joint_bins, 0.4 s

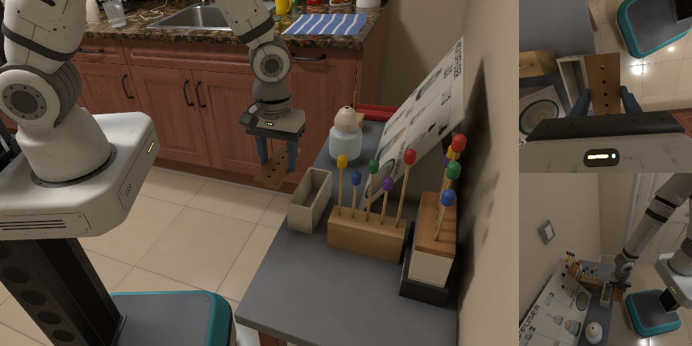R joints -6 29 128 0 23 -60, 467 44 901, 0 0 -100, -92 40 0, 54. Torso joints 551. Base. Camera 494 -582 1342, -9 80 -59, 99 4 -9

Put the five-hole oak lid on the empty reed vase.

123 132 127 128 125 133 102 128 128 128 128
